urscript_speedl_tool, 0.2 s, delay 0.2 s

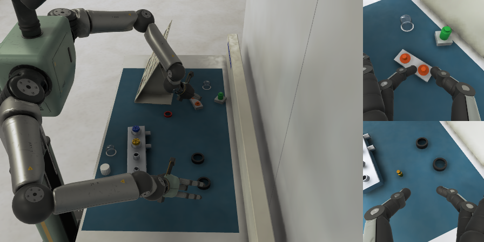R -39 1054 865, 26 71 66, 93 -1 -36, 46, tips 0 -32 144, 23 102 129, 0 31 146, -23 102 129. L 53 1115 1463, 46 69 55, 75 2 -66, 23, tips 0 22 145, 23 -96 135, 0 -19 147, -23 -96 135. Base. Camera 2095, -1 66 75, 100 1 0

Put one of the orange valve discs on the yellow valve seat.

speedl(in_tool([0.000, 0.000, 0.000, 0.00, 0.00, 0.00]), a=5) # right
rq_move(162) # right
set_thumb([0.000, 0.000, 0.000]) # right
set_index([0.000, 0.000, 0.000]) # right
set_middle([0.000, 0.000, 0.000]) # right
set_ring([0.000, 0.000, 0.000]) # right
speedl(in_tool([-0.007, 0.000, 0.015, 0.00, 0.00, 0.00]), a=5) # left
rq_move(207) # left
set_thumb([0.000, 0.000, 0.000]) # left
set_index([0.000, 0.000, 0.000]) # left
set_middle([0.000, 0.000, 0.000]) # left
set_ring([0.000, 0.000, 0.000]) # left
set_base([0.000, 0.000, 0.00])
